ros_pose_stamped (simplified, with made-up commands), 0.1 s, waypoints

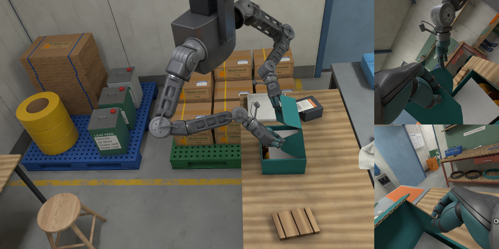R 506 -220 1100, 47 60 -64, 75 -66 -7, 0, tips 15 41 123, 23 56 125, 6 55 124, -10 43 56. L 410 -44 1096, 55 -23 -80, -40 77 -50, 0, tips 14 -40 124, 23 -54 125, 6 -55 125, -10 -43 56. Base. Camera 903 -1165 2227, -51 50 -69, 79 60 -15
right_pose: {position: {x: 0.5062, y: -0.2203, z: 1.0997}, orientation: {x: -0.833, y: -0.357, z: -0.371, w: 0.201}}
right_gripper: {position: 0.0000}
right_thumb: {thumb_x: 0.0150, thumb_y: 0.0413, thumb_z: 0.1234}
right_index: {index_x: 0.0227, index_y: 0.0557, index_z: 0.1247}
right_middle: {middle_x: 0.0058, middle_y: 0.0553, middle_z: 0.1236}
right_ring: {ring_x: -0.0099, ring_y: 0.0428, ring_z: 0.0557}
left_pose: {position: {x: 0.4101, y: -0.0441, z: 1.0963}, orientation: {x: -0.271, y: 0.910, z: -0.200, w: 0.243}}
left_gripper: {position: 0.0000}
left_thumb: {thumb_x: 0.0143, thumb_y: -0.0400, thumb_z: 0.1235}
left_index: {index_x: 0.0228, index_y: -0.0545, index_z: 0.1253}
left_middle: {middle_x: 0.0065, middle_y: -0.0549, middle_z: 0.1245}
left_ring: {ring_x: -0.0099, ring_y: -0.0431, ring_z: 0.0557}
base: {forward: 0.0000, left: 0.0000, turn_left: 0.000}

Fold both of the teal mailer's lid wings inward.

right_pose: {position: {x: 0.4788, y: -0.2376, z: 1.0535}, orientation: {x: -0.798, y: -0.356, z: -0.431, w: 0.223}}
right_gripper: {position: 0.0003}
right_thumb: {thumb_x: 0.0162, thumb_y: 0.0533, thumb_z: 0.1192}
right_index: {index_x: 0.0223, index_y: 0.0500, index_z: 0.1233}
right_middle: {middle_x: 0.0058, middle_y: 0.0539, middle_z: 0.1229}
right_ring: {ring_x: -0.0099, ring_y: 0.0424, ring_z: 0.0560}
left_pose: {position: {x: 0.3797, y: -0.0658, z: 1.0510}, orientation: {x: -0.235, y: 0.893, z: -0.166, w: 0.345}}
left_thumb: {thumb_x: 0.0160, thumb_y: -0.0501, thumb_z: 0.1198}
left_index: {index_x: 0.0219, index_y: -0.0454, index_z: 0.1213}
left_middle: {middle_x: 0.0064, middle_y: -0.0525, middle_z: 0.1234}
left_ring: {ring_x: -0.0099, ring_y: -0.0422, ring_z: 0.0556}
base: {forward: -0.0001, left: 0.0000, turn_left: 0.000}
